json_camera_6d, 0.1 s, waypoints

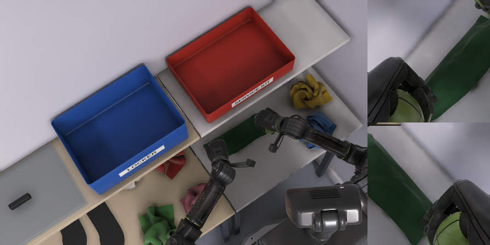R 296 21 2005, -2 27 96, -77 -62 16, 0, tips 21 44 80, 17 48 124, 6 44 74, -10 40 66, -22 39 60. L 142 118 1974, 7 24 97, 21 95 -25, 0, tips 21 -44 80, 17 -48 125, 6 -44 75, -10 -40 66, -22 -39 60. Base. Camera 1932, -10 -37 -92
{"right": {"position": [0.296, 0.021, 2.005], "rotation": [-0.636, 0.738, -0.225, -0.772, -0.616, 0.159], "gripper": 0.000, "thumb": [0.021, 0.044, 0.080], "index": [0.017, 0.048, 0.124], "middle": [0.006, 0.044, 0.074], "ring": [-0.010, 0.040, 0.066], "little": [-0.022, 0.039, 0.060]}, "left": {"position": [0.142, 0.118, 1.974], "rotation": [0.975, -0.220, -0.017, 0.209, 0.945, -0.251], "gripper": 0.000, "thumb": [0.021, -0.044, 0.080], "index": [0.017, -0.048, 0.125], "middle": [0.006, -0.044, 0.075], "ring": [-0.010, -0.040, 0.066], "little": [-0.022, -0.039, 0.060]}, "base": [0.000, 0.000, 0.000]}

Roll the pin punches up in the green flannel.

{"right": {"position": [0.290, -0.004, 1.998], "rotation": [-0.722, 0.666, -0.189, -0.692, -0.687, 0.220], "gripper": 0.000, "thumb": [0.021, 0.044, 0.080], "index": [0.017, 0.048, 0.125], "middle": [0.006, 0.044, 0.074], "ring": [-0.010, 0.040, 0.067], "little": [-0.022, 0.039, 0.060]}, "left": {"position": [0.110, 0.107, 1.971], "rotation": [0.924, -0.378, 0.059, 0.379, 0.884, -0.274], "gripper": 0.000, "thumb": [0.021, -0.044, 0.080], "index": [0.017, -0.048, 0.125], "middle": [0.006, -0.043, 0.075], "ring": [-0.010, -0.040, 0.067], "little": [-0.022, -0.038, 0.061]}, "base": [0.000, 0.000, 0.000]}
